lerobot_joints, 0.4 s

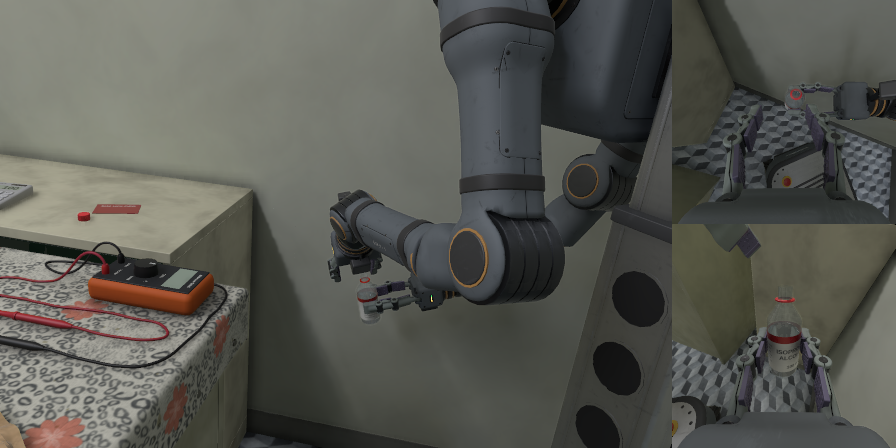R joints 12 -9 29 91 -57 37, 431 82 570, 34 90 -26, 94 -33 9, 39. L joints -31 5 114 34 -47 -24, 394 148 664, 58 -38 -72, -30 -92 24, 58. Torso joints 646. Camera -417 628 1102, 83 -44 -35, -44 -89 8
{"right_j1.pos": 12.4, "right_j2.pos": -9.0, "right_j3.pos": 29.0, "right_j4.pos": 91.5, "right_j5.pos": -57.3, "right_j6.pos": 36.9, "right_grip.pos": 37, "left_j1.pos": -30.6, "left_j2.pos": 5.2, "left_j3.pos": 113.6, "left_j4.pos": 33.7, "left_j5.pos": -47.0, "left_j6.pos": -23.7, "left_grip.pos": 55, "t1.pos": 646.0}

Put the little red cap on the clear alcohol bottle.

{"right_j1.pos": 12.3, "right_j2.pos": -9.0, "right_j3.pos": 29.1, "right_j4.pos": 91.4, "right_j5.pos": -57.3, "right_j6.pos": 37.0, "right_grip.pos": 28, "left_j1.pos": -26.5, "left_j2.pos": 27.1, "left_j3.pos": 120.6, "left_j4.pos": 32.4, "left_j5.pos": -51.9, "left_j6.pos": 4.2, "left_grip.pos": 55, "t1.pos": 646.1}
